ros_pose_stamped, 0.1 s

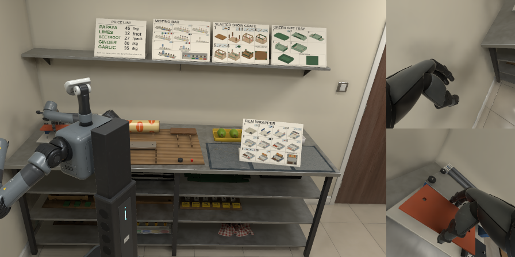R 708 -348 119, -1 1 -100, 53 -85 -1, 84, tips 16 -4 124, 28 97 125, 6 97 125, -17 97 122. L 488 298 194, -1 0 -100, -100 1 1, 38, tips 16 -20 123, 26 -74 125, 6 -74 125, -13 -40 67. Base. Camera -1032 1041 1131, 38 -82 -43, -89 -45 6
right_pose: {position: {x: 0.7084, y: -0.3476, z: 0.1195}, orientation: {x: -0.961, y: -0.275, z: 0.002, w: 0.005}}
right_gripper: {position: 0.0843}
right_thumb: {thumb_x: 0.0165, thumb_y: -0.0040, thumb_z: 0.1241}
right_index: {index_x: 0.0281, index_y: 0.0966, index_z: 0.1250}
right_middle: {middle_x: 0.0056, middle_y: 0.0970, middle_z: 0.1249}
right_ring: {ring_x: -0.0171, ring_y: 0.0972, ring_z: 0.1217}
left_pose: {position: {x: 0.4879, y: 0.2983, z: 0.1944}, orientation: {x: 0.704, y: -0.710, z: -0.006, w: 0.005}}
left_gripper: {position: 0.0375}
left_thumb: {thumb_x: 0.0165, thumb_y: -0.0197, thumb_z: 0.1233}
left_index: {index_x: 0.0260, index_y: -0.0736, index_z: 0.1245}
left_middle: {middle_x: 0.0056, middle_y: -0.0739, middle_z: 0.1247}
left_ring: {ring_x: -0.0131, ring_y: -0.0404, ring_z: 0.0670}
base: {forward: 0.0000, left: 0.0000, turn_left: 0.000}

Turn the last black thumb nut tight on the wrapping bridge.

right_pose: {position: {x: 0.7137, y: -0.3515, z: 0.0843}, orientation: {x: -0.966, y: -0.259, z: -0.002, w: 0.002}}
right_gripper: {position: 0.0696}
right_thumb: {thumb_x: 0.0183, thumb_y: 0.0279, thumb_z: 0.1251}
right_index: {index_x: 0.0332, index_y: 0.0780, index_z: 0.1266}
right_middle: {middle_x: 0.0006, middle_y: 0.0872, middle_z: 0.1241}
right_ring: {ring_x: -0.0241, ring_y: 0.0922, ring_z: 0.1227}
left_pose: {position: {x: 0.4867, y: 0.2981, z: 0.1950}, orientation: {x: 0.704, y: -0.710, z: -0.005, w: 0.005}}
left_thumb: {thumb_x: 0.0172, thumb_y: -0.0190, thumb_z: 0.1232}
left_index: {index_x: 0.0260, index_y: -0.0741, index_z: 0.1246}
left_middle: {middle_x: 0.0056, middle_y: -0.0748, middle_z: 0.1241}
left_ring: {ring_x: -0.0133, ring_y: -0.0402, ring_z: 0.0664}
